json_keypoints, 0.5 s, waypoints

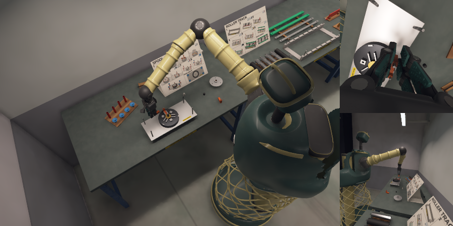R 731 -196 1011, 1 -1 -100, 79 -62 1, 13. Base. Camera 321 598 2289, 19 -53 -83, -98 -18 -11
{"arm": {"points": [730.5, -194.9, 1130.5, 718.4, -186.0, 1010.3, 744.2, -206.2, 1010.7]}, "base": [0.0, 0.0, 0.000]}

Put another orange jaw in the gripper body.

{"arm": {"points": [670.3, -137.5, 1137.3, 661.2, -135.1, 1017.2, 680.2, -141.6, 1017.3]}}
